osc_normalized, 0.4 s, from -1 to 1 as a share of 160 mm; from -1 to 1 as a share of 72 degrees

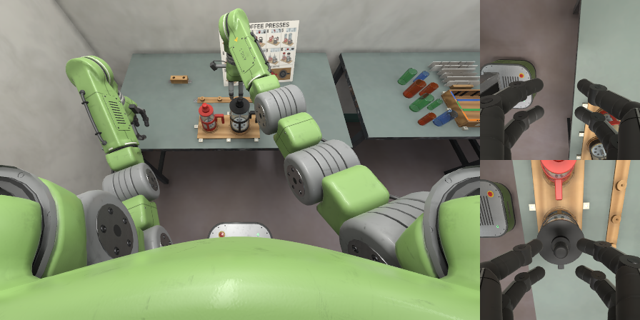R 667 17 264, 1 0 -100, 100 1 1, 38, tips 19 -27 146, 18 27 146, -18 27 147, -18 -27 147. L 482 379 260, -1 0 -100, 100 1 -1, 38, tips 19 27 147, 18 -27 146, -18 -27 146, -18 27 147. Base. Head 0 66. Camera 95 3 857, 40 0 -91, 0 -100 0

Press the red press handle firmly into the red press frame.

[-0.007, -0.002, 0.004, 0.000, 0.000, 0.000, 0.40, 0.000, 0.000, 0.000, 0.000, 0.000, 0.000, 0.000, 0.000, 0.000, 0.000, 0.000, 0.000, -0.007, 0.000, 0.003, 0.000, 0.000, 0.000, 0.40, 0.000, 0.000, 0.000, 0.000, 0.000, 0.000, 0.000, 0.000, 0.000, 0.000, 0.000, 0.000, 0.021, 0.000, 0.000, 0.000, 0.000]
